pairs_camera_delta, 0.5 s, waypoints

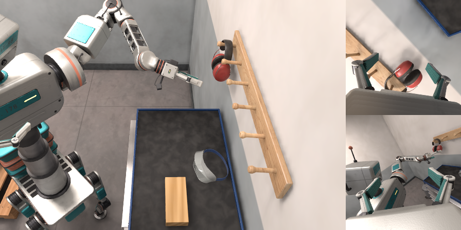R -457 -10 755, 35 -63 69, 87 49 1, 144. L 122 -149 1273, 93 35 12, -4 -23 97, 144. Camera 1133, 4 -67 -74

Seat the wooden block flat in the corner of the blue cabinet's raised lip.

R: position x=+0 y=+0 z=+0 grip=+1 | L: position x=-40 y=+133 z=-33 rotation rx=-19.3 ry=-12.2 rz=+8.5 grip=-10
